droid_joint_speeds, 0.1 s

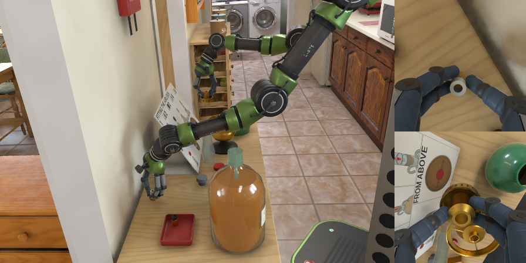R joints -24 48 47 24 -62 141, 710 108 231, 0 0 -100, -53 -85 0, 23, tips 0 -21 145, 12 20 146, -12 20 146. L joints 43 29 48 29 -42 113, 553 640 46, 1 24 -97, 100 -5 0, 9, tips 0 15 144, 12 -10 146, -12 -14 147. Torso joints 687. Base. Camera -273 1306 777, 60 -68 -43, -77 -63 -7

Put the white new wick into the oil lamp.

[0.00, 0.01, -0.01, 0.00, 0.00, 0.00, 0.94, 0.000, 0.000, 0.000, 0.000, 0.000, 0.000, 0.000, 0.000, 0.000, -0.21, -0.47, 1.18, -0.23, -0.66, 0.38, 1.00, 0.000, -0.014, -0.003, 0.000, 0.000, 0.000, 0.000, 0.010, -0.001, 0.000, 0.000, 0.000, 0.00]
